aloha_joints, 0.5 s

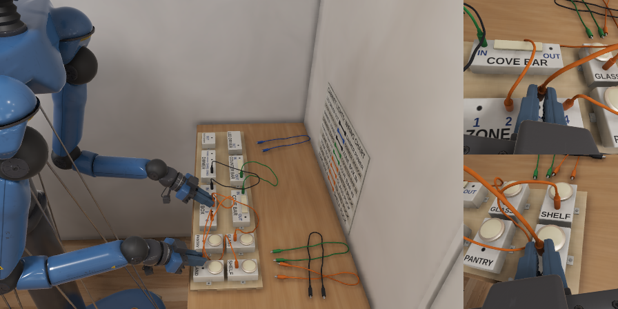R joints -17 -28 118 5 -35 -6, 424 -100 90, 77 28 -57, 35 -94 0, 10. L joints -9 -26 117 0 -36 -1, 453 154 91, 81 -14 -57, -17 -99 0, 10. Torso joints 788. Base. Camera 485 -864 1059, 4 80 -60, 100 -4 1
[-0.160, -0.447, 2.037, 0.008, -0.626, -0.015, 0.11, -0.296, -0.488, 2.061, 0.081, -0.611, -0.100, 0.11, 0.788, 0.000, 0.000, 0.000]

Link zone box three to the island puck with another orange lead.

[-0.157, -0.453, 2.022, 0.016, -0.613, -0.022, 0.00, -0.302, -0.492, 2.045, 0.075, -0.599, -0.095, 0.00, 0.788, 0.000, 0.000, 0.000]
